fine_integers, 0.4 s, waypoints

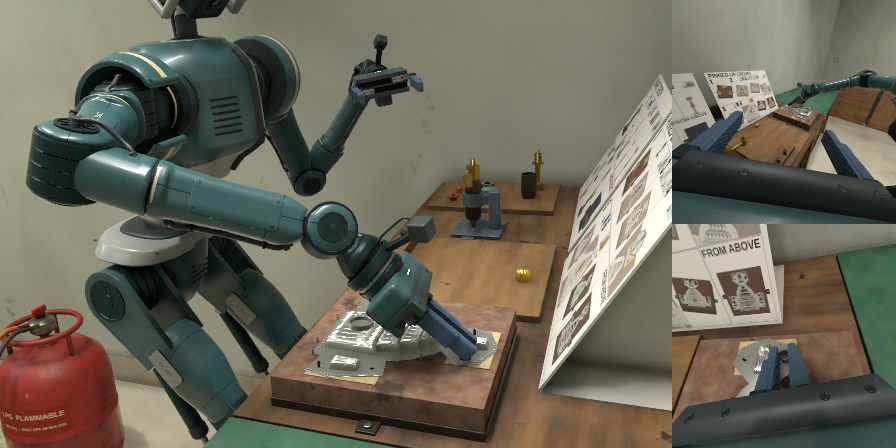R 609 -374 62, 73 13 -67, 17 -99 0, 12. L 338 229 278, 49 -87 -7, -87 -48 -12, 110. Base. Camera 757 -1074 448, -37 87 -31, 93 37 -7
60879,-37427,6175,-28006,-2396,-12415,1239,33776,22949,27759,16093,-10728,16103,11000,0,0,0

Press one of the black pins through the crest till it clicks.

60785,-37320,6182,-28106,-2392,-12223,2738,33796,22941,27801,16094,-10733,16104,11000,-6,-1,-2
